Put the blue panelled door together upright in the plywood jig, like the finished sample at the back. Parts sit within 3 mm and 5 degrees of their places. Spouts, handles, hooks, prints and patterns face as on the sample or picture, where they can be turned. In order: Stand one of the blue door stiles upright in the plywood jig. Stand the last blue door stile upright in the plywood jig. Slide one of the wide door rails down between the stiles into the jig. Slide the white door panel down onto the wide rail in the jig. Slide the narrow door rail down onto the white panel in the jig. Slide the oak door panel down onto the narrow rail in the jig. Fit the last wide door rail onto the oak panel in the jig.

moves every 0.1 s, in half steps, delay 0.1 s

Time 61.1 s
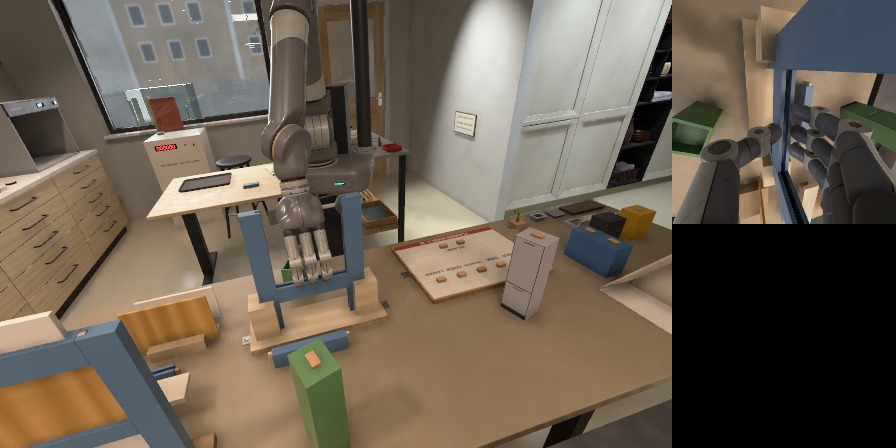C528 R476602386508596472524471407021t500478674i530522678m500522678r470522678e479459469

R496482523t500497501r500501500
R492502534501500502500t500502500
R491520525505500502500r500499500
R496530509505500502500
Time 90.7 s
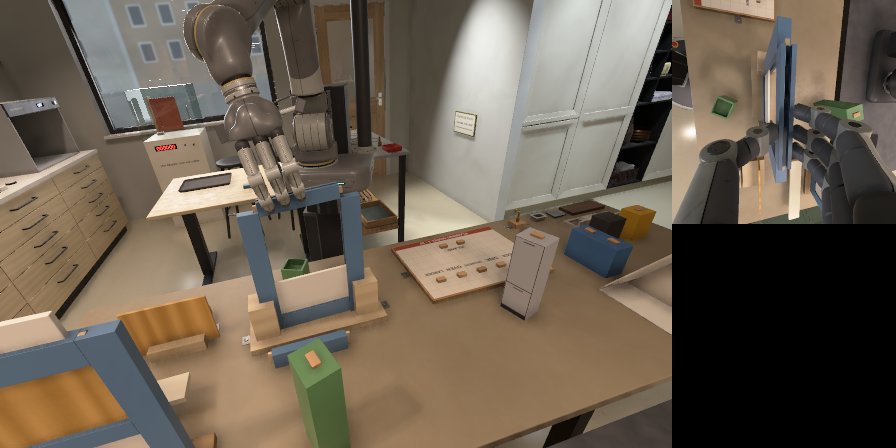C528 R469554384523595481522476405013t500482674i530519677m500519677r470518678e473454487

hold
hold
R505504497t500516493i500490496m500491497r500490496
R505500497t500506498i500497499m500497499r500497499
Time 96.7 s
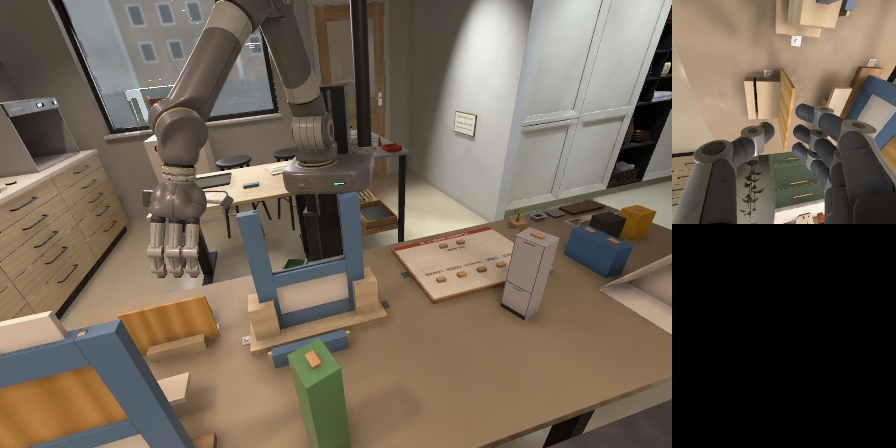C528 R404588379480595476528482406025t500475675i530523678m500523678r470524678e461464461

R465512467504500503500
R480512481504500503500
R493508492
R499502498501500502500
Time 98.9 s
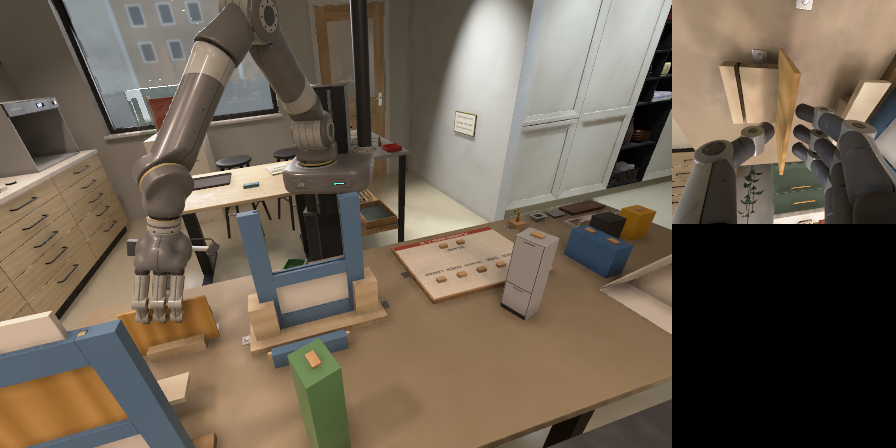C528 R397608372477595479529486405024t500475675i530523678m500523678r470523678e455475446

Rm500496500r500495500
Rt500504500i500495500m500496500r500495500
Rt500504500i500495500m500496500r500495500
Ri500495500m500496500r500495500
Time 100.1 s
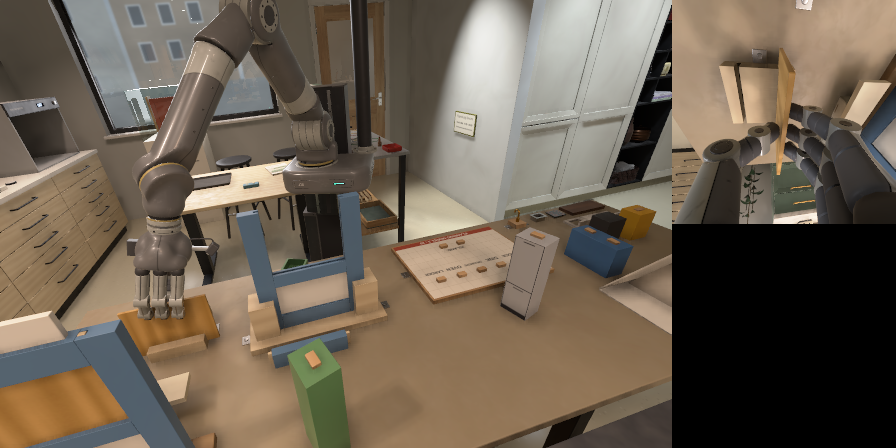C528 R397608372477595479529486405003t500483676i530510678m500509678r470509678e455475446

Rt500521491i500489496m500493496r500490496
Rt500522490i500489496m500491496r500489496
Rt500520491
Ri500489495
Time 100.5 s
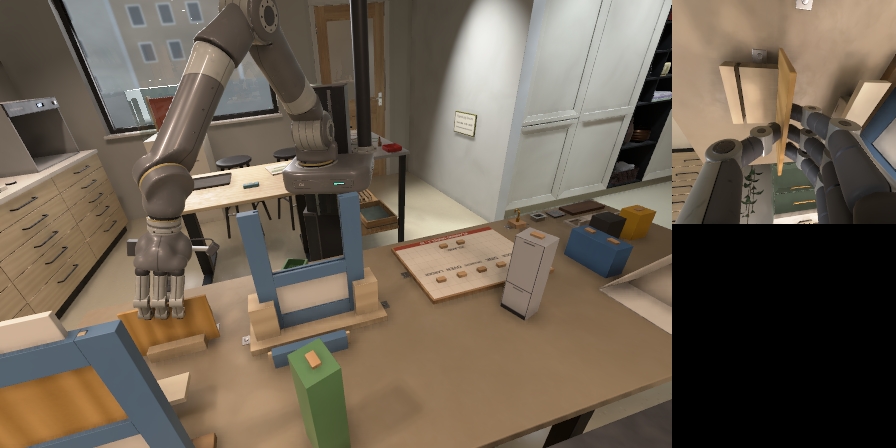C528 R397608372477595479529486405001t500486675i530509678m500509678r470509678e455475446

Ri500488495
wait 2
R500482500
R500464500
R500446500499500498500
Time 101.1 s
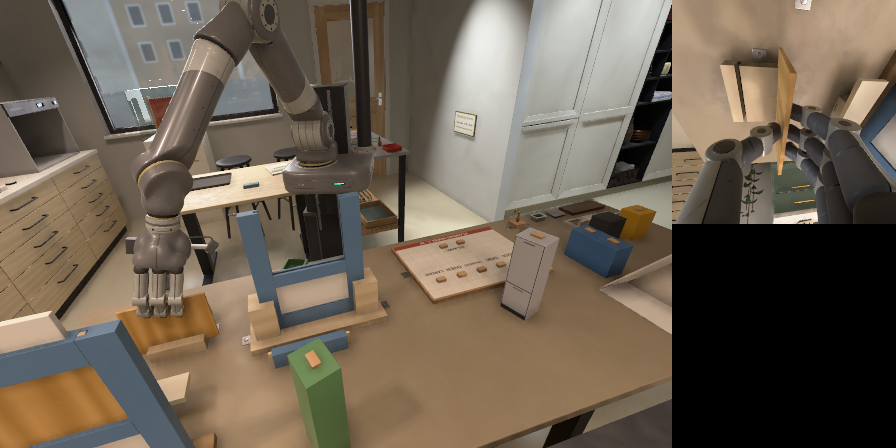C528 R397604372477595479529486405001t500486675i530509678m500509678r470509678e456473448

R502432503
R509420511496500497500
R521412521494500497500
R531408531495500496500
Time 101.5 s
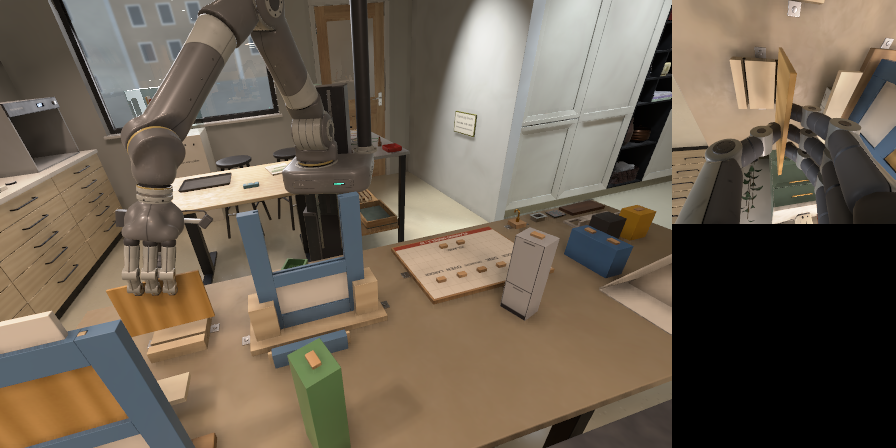C528 R400587374479595476529482406001t500486675i530509678m500509678r470509678e459465459

R538408536497498495500
R544412535497498495500
R550414536496500493500
R554418539498500492500
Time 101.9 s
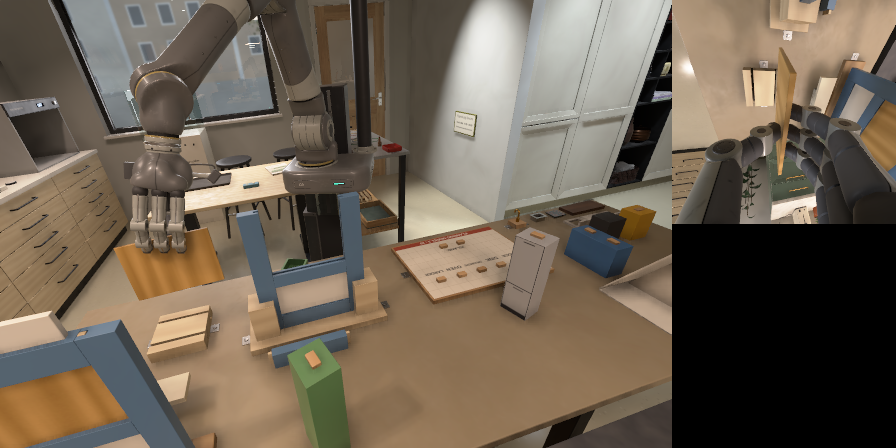C528 R409567382483594472529478407001t500486675i530509678m500509678r470509678e465456478

R557420537499498494500
R561422532499498494500
R567424529499500494500
R569426526501500493500
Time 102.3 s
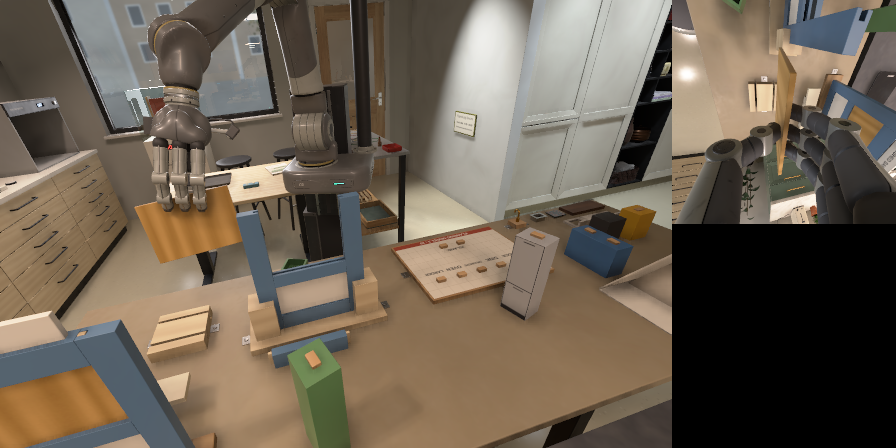C528 R423550390487594470529475408001t500486675i530509678m500509678r470509678e471452496

R572428522501498493500
R574430518501498493500
R580432513501500493500
R584436506502500495500
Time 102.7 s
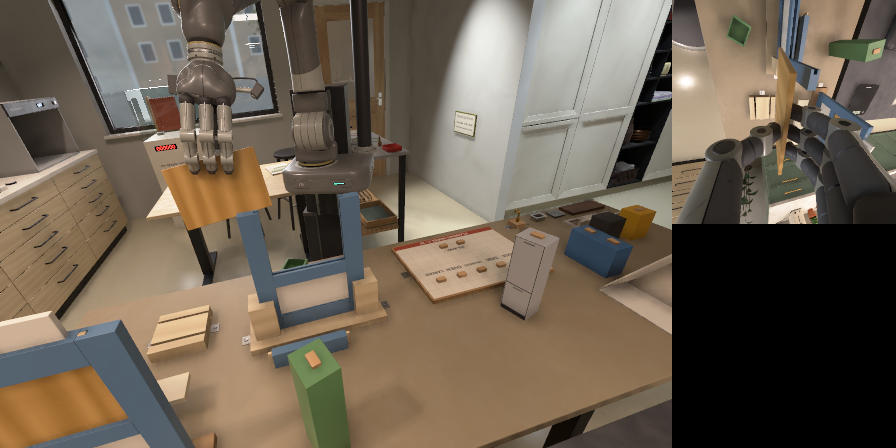C528 R440534394491595469528473408001t500486675i530509678m500509678r470509678e474452509

R587440500502500495500
R591446491503500498500
R593452483
R592466472506500506500
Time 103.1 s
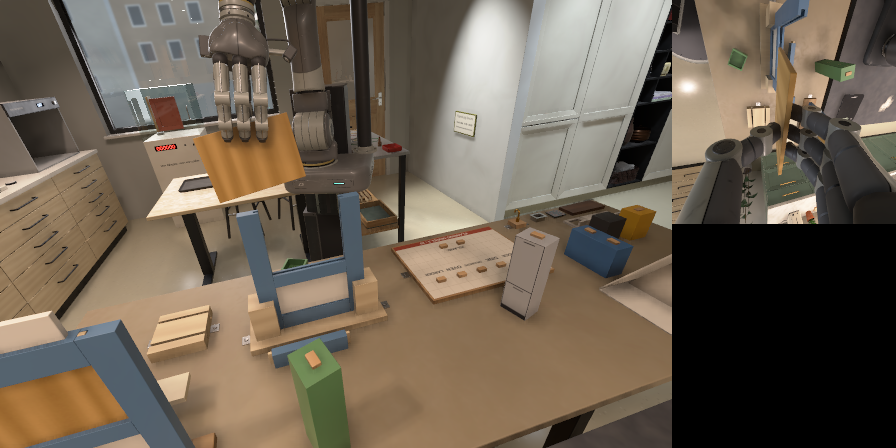C528 R460522393492595470528474408001t500486675i530509678m500509678r470509678e476452511

R586480466508502510500
R570496466508502514500
R551510472506502515500
R529518482505502513500
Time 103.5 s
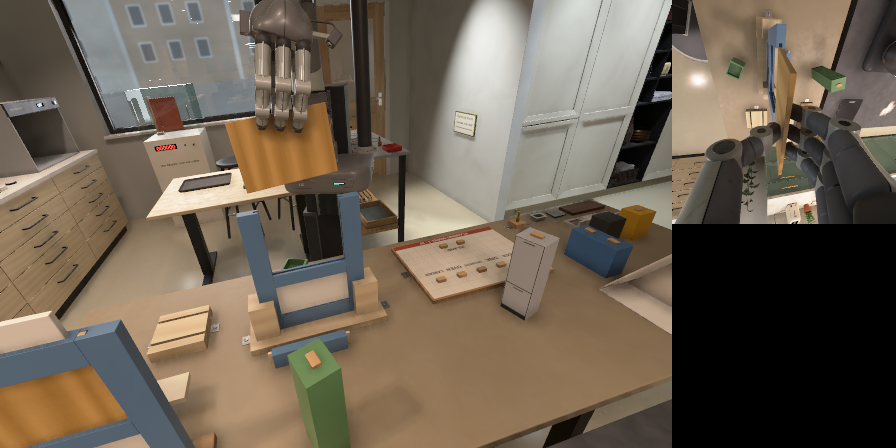C528 R475520386482596476528482406001t500486675i530509678m500509678r470509678e477452501

R513518491504502511500
R504512495
hold
R499500503500498500500
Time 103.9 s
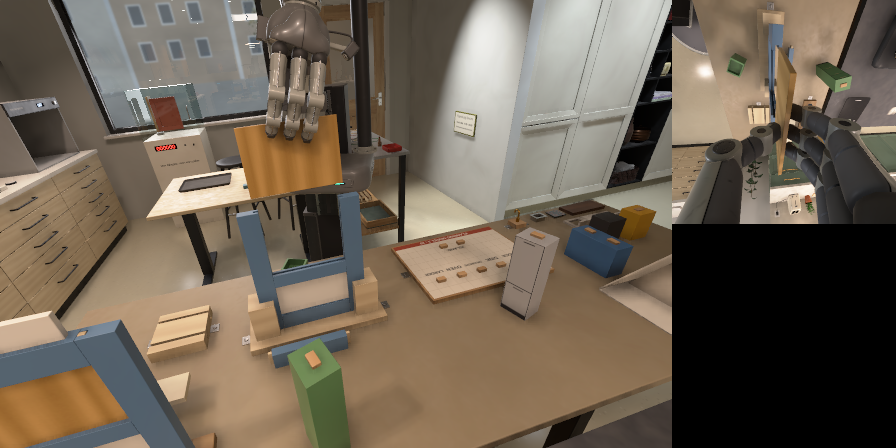C528 R477523385477595478528485405001t500486675i530509678m500509678r470509678e477452497

hold
hold
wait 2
R503508501501502506500
R506518499502502512500
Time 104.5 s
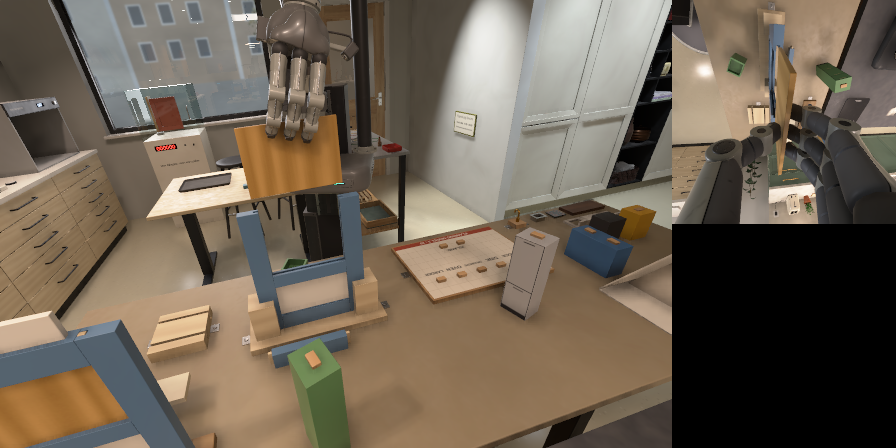C528 R477523385477595478529485405001t500486675i530509678m500509678r470509678e477452497

R508522498501500513500
R506518499499500510500
R504518503500500504500
R501518502501500502500
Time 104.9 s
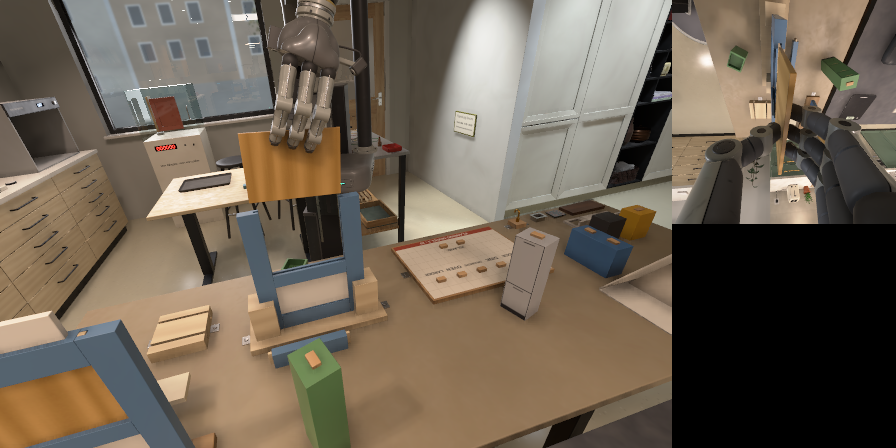C528 R478528385469593479529488405001t500486675i530509678m500509678r470509678e478452495

R504514500
R507508501
R504506503501500497500
R498504501502500495500
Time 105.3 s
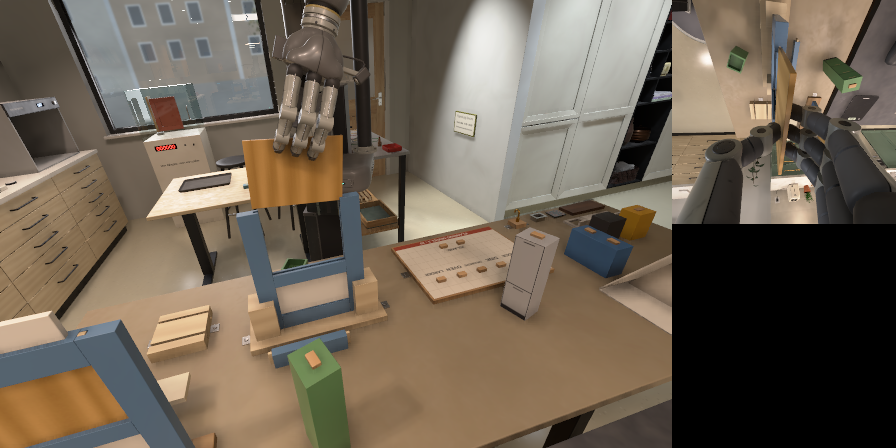C528 R479531385468593479529489405001t500486675i530509678m500509678r470509678e478452494

R490506499502500492500
R487510498503500489500
R490514499501500490500
R492516498
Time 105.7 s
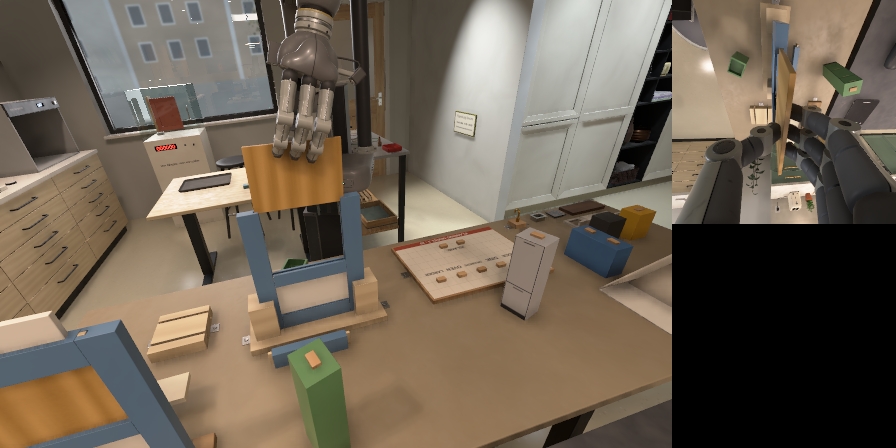C528 R477533385474595481528489405001t500486675i530509678m500509678r470509678e477452494

R496510500
hold
hold
R500500500
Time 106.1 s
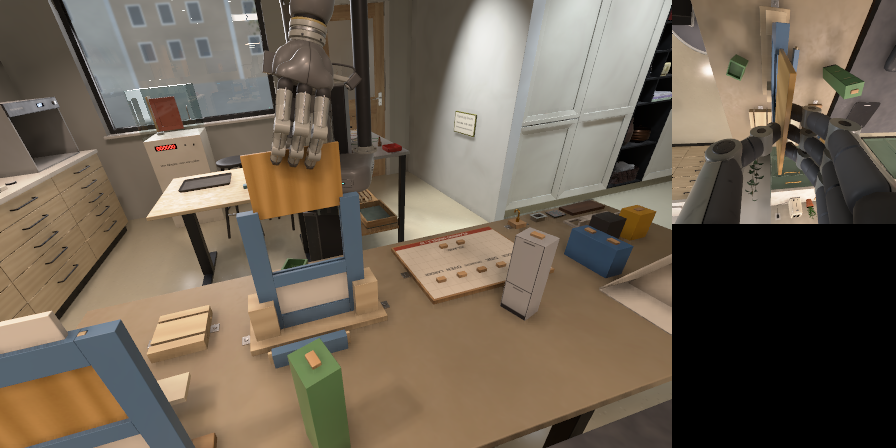C528 R477535385476595481528488405001t500486675i530509678m500509678r470509678e477452494

hold
R500508500t500519491m500490495
R500520500
R500538500
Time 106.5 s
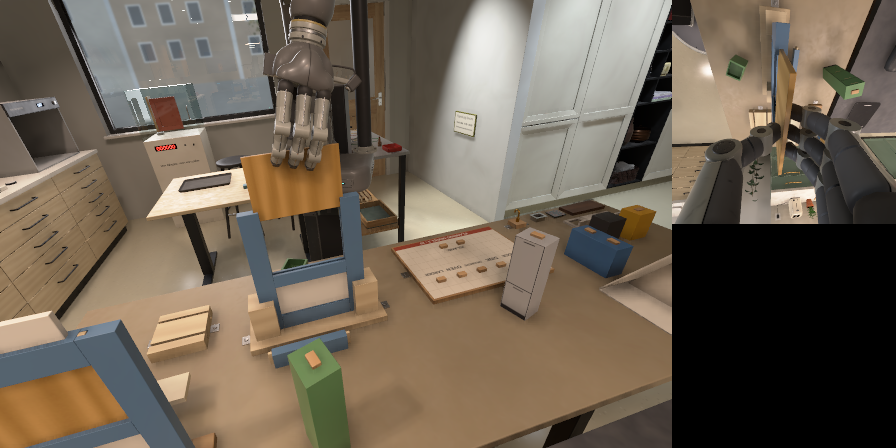C528 R477537385476595481528488405000t500486675i530509678m500509677r470509678e477453493

R500558500
R500570500
R500576500
R500576500500500500500
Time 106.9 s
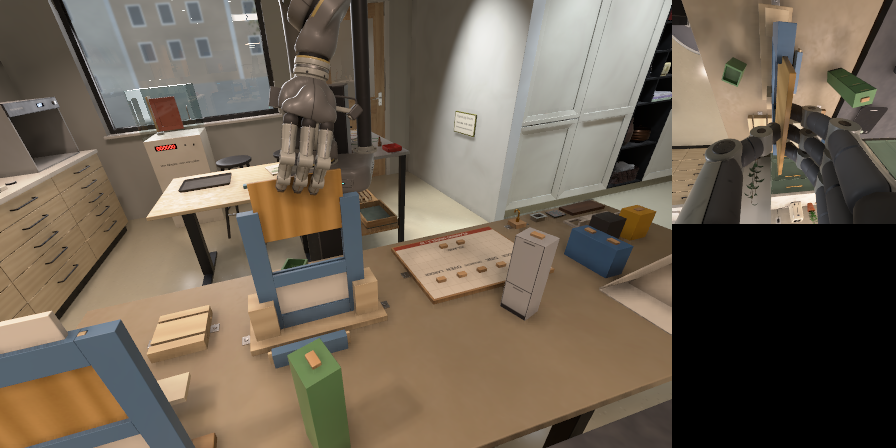C528 R477552384475595481528488405000t500486675i530509678m500509677r470509678e477453489

R500572500
R500558500
R499542503
R499528503
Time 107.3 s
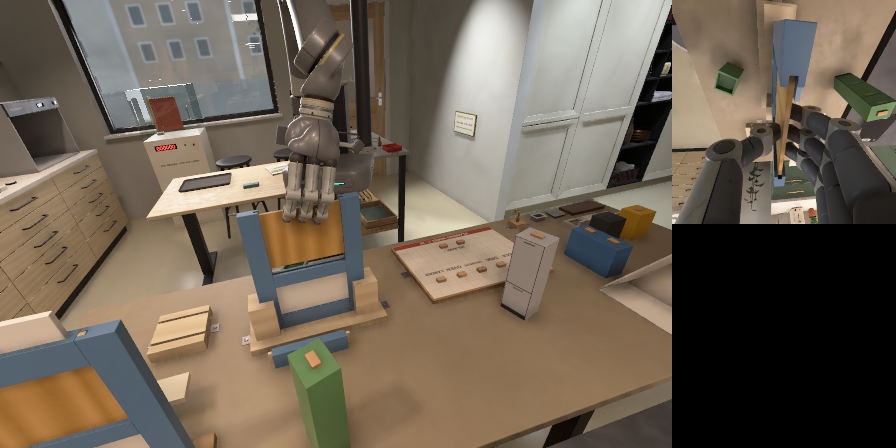C528 R477565384475595481528489405000t500486675i530509678m500509677r470509678e477454484

R498522501
R500518500
R500516500
R500514500
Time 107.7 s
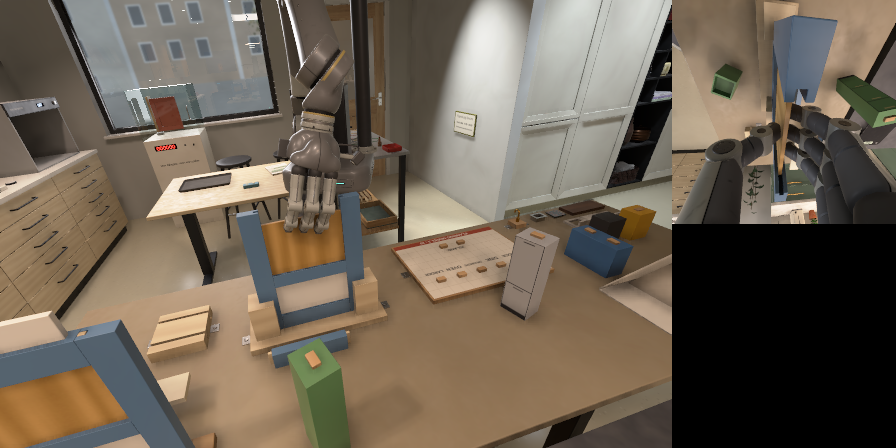C528 R477570384475595481528488405000t500486675i530509678m500509677r470509678e477455482

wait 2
R500504500t500509496i500494497m500495498r500494497
R500500500t500499500i500499500m500499500r500499500
Rt500499500i500501500m500501500r500501500
R500498500t500498500i500503500m500503500r500503500
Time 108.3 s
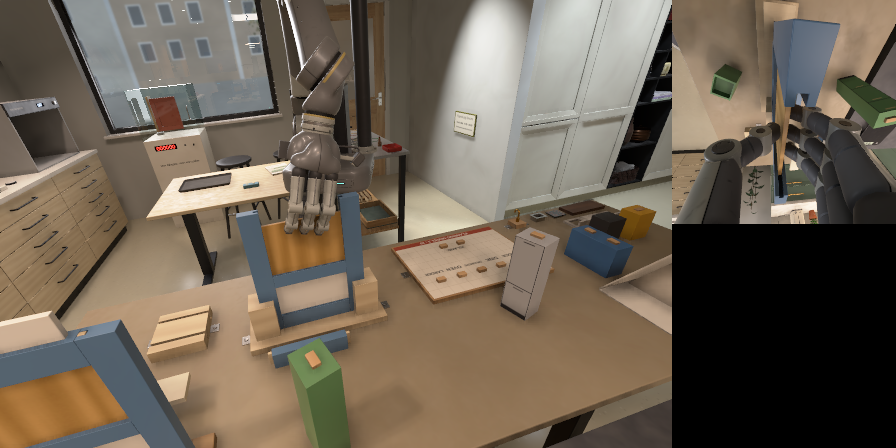C528 R477570384475595481528488405003t500484676i530510678m500510678r470510678e477455481

R498490501t500497500i500504500m500504500r500504500
R498476501t500493500i500510500m500509500r500511500
R500456500t500493500r500509500
R500444500t500497500i500505500m500504500r500505500
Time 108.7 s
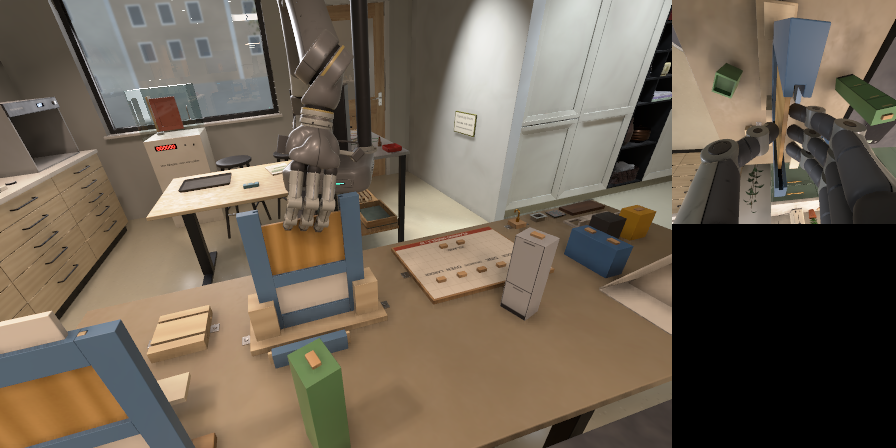C528 R477564384476595481528488405016t500478676i530518678m500517677r470518678e477454484

R498448501499500498500t500495500i500507500m500507501r500506500
R496460497497500495500
R496472484498500492500
R496484468499498489500
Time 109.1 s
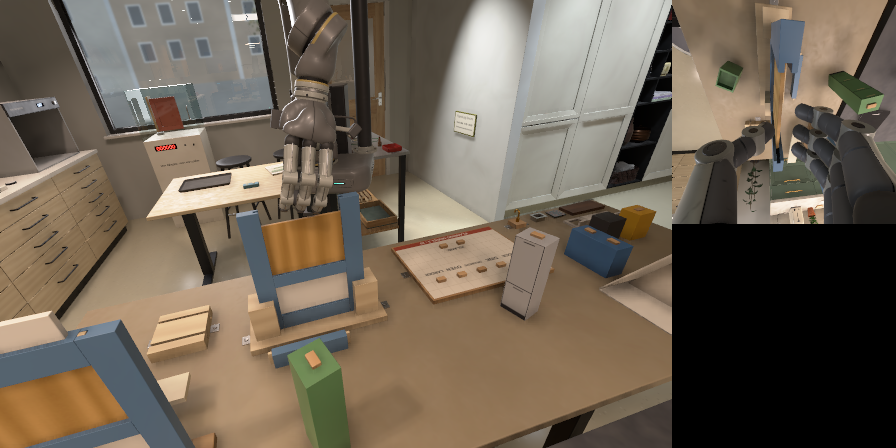C528 R476555383479596479528486405026t500474676i530524678m500523678r470524678e477453488

R498498446501498486500m500501500
R498512430505498484500
R497530420508498482500
R495544413507500480500
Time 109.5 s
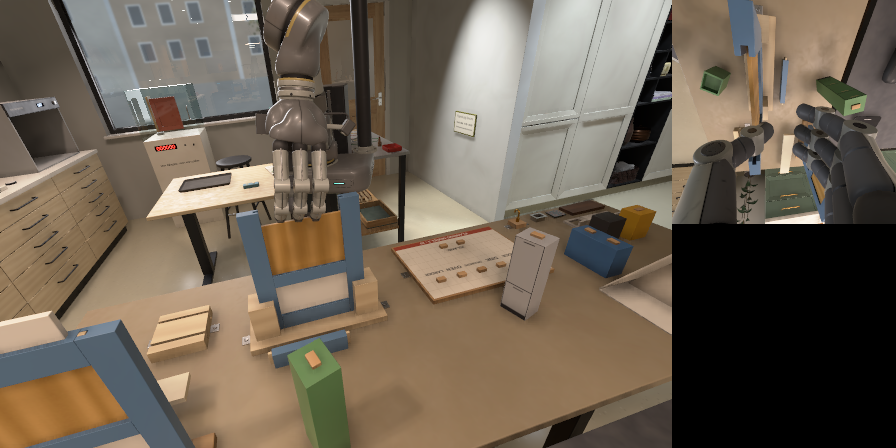C528 R476557369491598483528486405027t500474676i530525678m500524678r470524678e474457474

R496560418506500483500
R497572429507498484500
R498582446507498487500
R496590463507500492500
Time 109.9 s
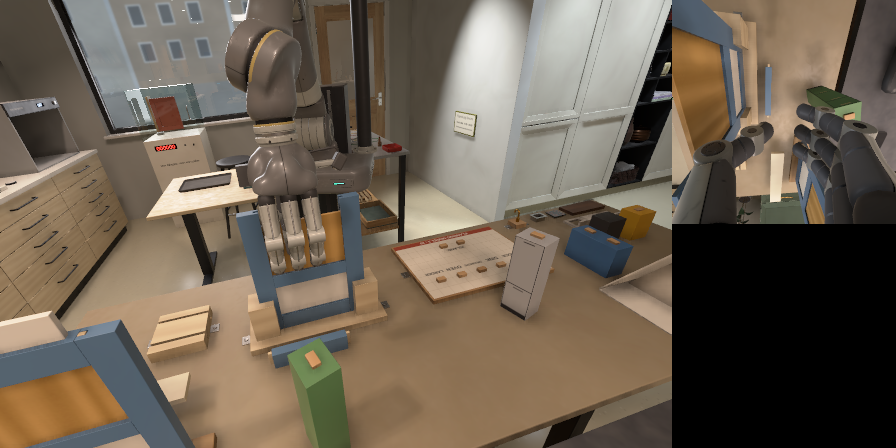C528 R476573353503599490527490404027t500474676i530525678m500524678r470524678e470468452

R495594487509500495500
R496598505511500496500
R494596522514500497500
R493592533517500497500
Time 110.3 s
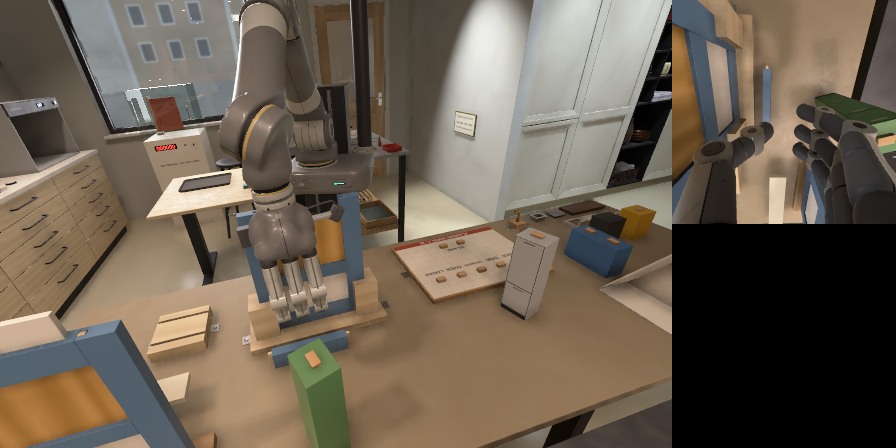C528 R474594353506600500526498404027t500474676i530525678m500524678r470524678e467478440

R494582538520500496500
R494572535522500495500
R496552521516500496500
R499534510512500498500
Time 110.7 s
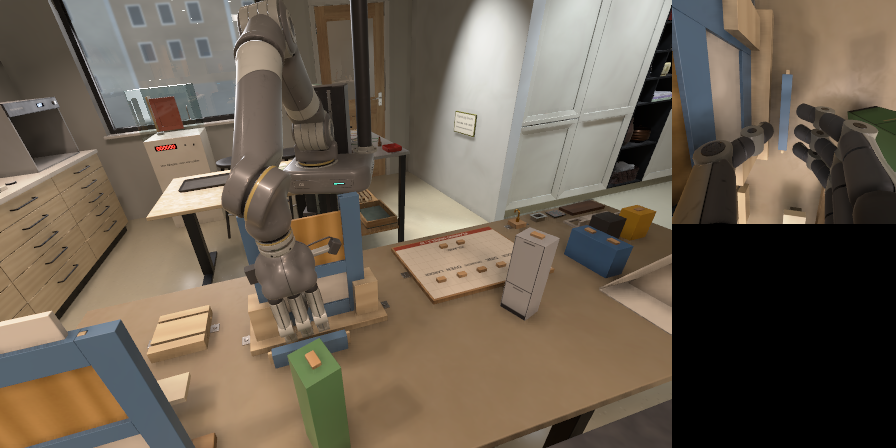C528 R473610360509599514527511404027t500474676i530525678m500524678r470524678e465486432

R500516504
hold
hold
hold
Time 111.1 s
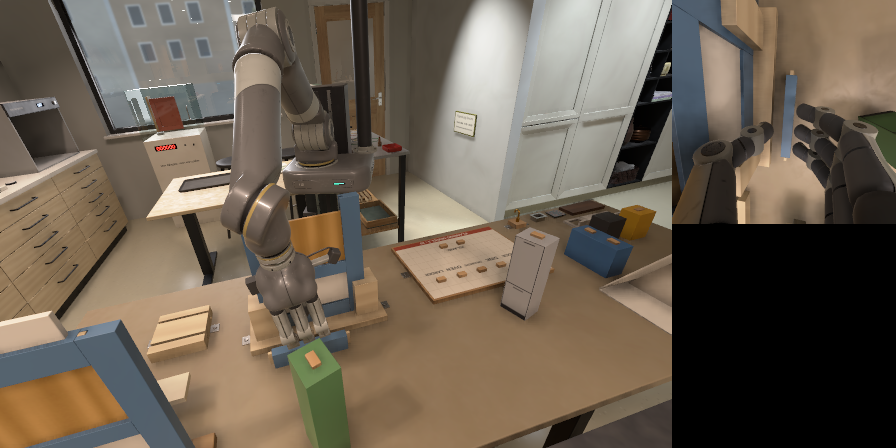C528 R473612361510598517527514405027t500474676i530525678m500524678r470524678e464488430

hold
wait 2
R501514502
R501532502
R500548500
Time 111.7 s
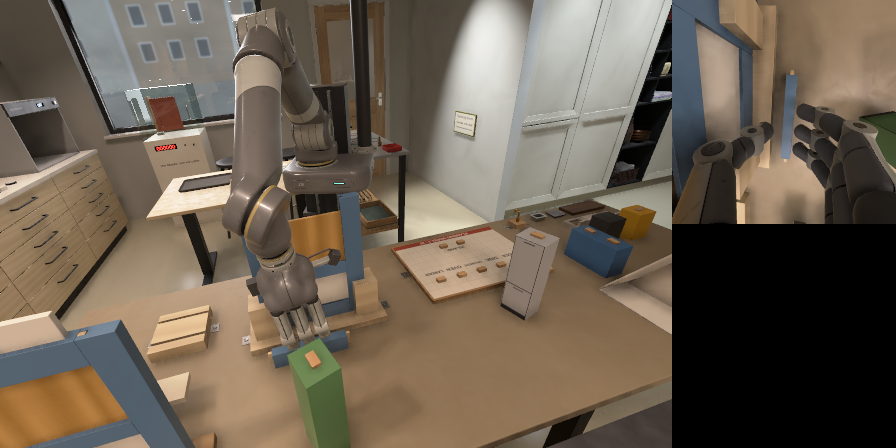C528 R473616361510598518527514405027t500474676i530525678m500524678r470524678e464490429

R499554498
R500550500
R500542500
R500532500
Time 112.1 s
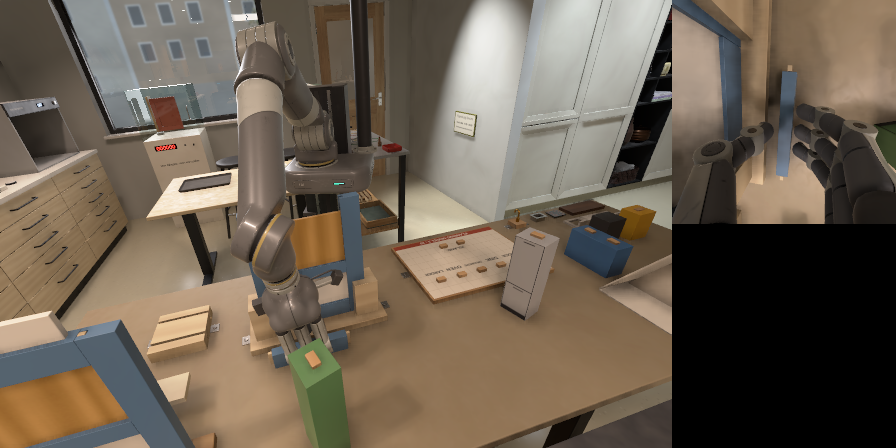C528 R473627361510598518527515405027t500474676i530525678m500524678r470524678e464496425

R501522502
R500510500
hold
R500500500
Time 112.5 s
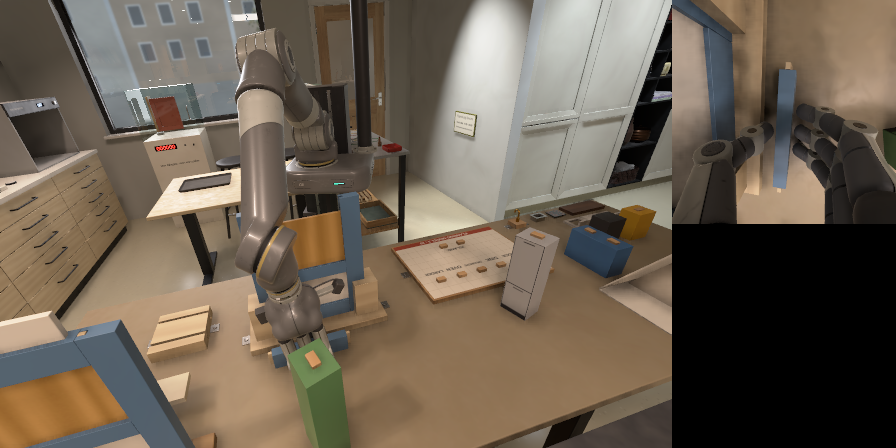C528 R474630361510598517527514405027t500474676i530525678m500524678r470524678e464498424

Rt500504500i500496500m500495500r500495500
Rt500505500i500495500m500494500
Ri500495500r500494500
Rt500505500i500495500m500494500r500494500
Rt500505500i500495500m500494500r500494500
